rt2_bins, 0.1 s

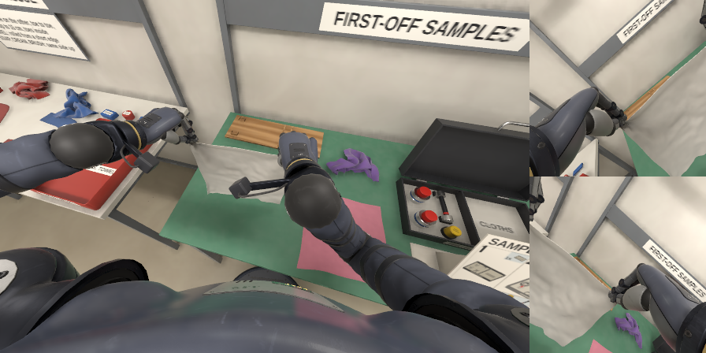R 404 -15 1192, 42 4 -91, 90 9 42, 0, tips 16 45 125, 25 47 125, 6 50 127, -10 43 56, -22 42 51. L 449 241 1192, 39 -16 -91, -84 34 -42, 0, tips 16 -45 124, 24 -49 125, 7 -48 124, -10 -43 56, -22 -42 51. Base. Head 6 57. Camera 120 7 1546, 54 5 -84, 10 -100 0

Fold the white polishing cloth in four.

0 128 128 128 128 128 128 255 128 128 128 128 128 128 128 128 128 128 128 128 128 128 128 128 128 128 128 128 128 255 128 128 128 128 128 128 128 128 128 128 128 128 128 128 128 128 128 128 128 128
